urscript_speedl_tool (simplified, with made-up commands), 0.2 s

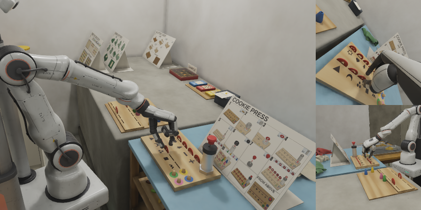R 73 636 932, 23 94 -27, 93 -12 35, 7, tips 21 46 177, 22 86 178, 9 62 105, -14 57 94, -30 55 85. Base. Camera 1520, 2 44 90, 100 -6 0

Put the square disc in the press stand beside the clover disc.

speedl(in_tool([0.050, -0.016, -0.136, 0.04, 0.14, 0.00]), a=5)
rq_move(244)
set_thumb([-0.001, 0.007, -0.001])
set_index([0.000, 0.000, 0.000])
set_middle([0.000, 0.000, 0.000])
set_ring([0.000, 0.000, 0.000])
set_little([0.000, 0.000, 0.000])
set_base([0.000, 0.000, 0.00])
